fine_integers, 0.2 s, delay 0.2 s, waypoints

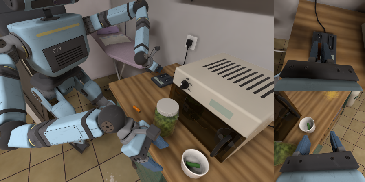R 869 -313 138, 82 8 -57, 10 -100 0, 59. L 664 234 91, 43 67 -61, 83 -56 -2, 13. Camera 896 -491 525, -37 67 -64, 88 48 -1
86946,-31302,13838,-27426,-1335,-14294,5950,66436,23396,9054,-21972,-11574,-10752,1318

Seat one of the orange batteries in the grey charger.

86929,-31339,13801,-27432,-1372,-14250,5950,66641,23818,8862,-21662,-11854,-10900,26
